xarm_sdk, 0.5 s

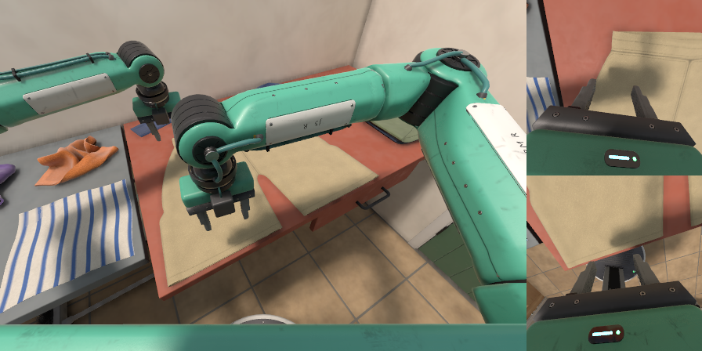R 351 74 939, 0 -1 -100, 34 -94 1, 65. L 642 274 925, 16 7 -99, 34 -94 -1, 62. Base. Head 0 48. Camera 134 2 1309, 67 0 -75, 0 -100 0
right.set_servo_cartesian([350.7, 74.2, 939.3, 179.6, 0.4, 19.8])
right.set_gripper_position(503)
left.set_servo_cartesian([641.6, 273.8, 925.1, -179.4, -9.7, 19.6])
left.set_gripper_position(479)
base.move(0.0, 0.0, 0.0)
head.move(-0.1, 48.1)

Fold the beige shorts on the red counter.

right.set_servo_cartesian([311.7, 156.4, 904.0, 180.0, 0.4, 26.0])
right.set_gripper_position(403)
left.set_servo_cartesian([685.1, 293.3, 899.1, -179.9, -13.4, 26.2])
left.set_gripper_position(394)
base.move(0.0, -0.1, 0.0)
head.move(-0.2, 48.1)
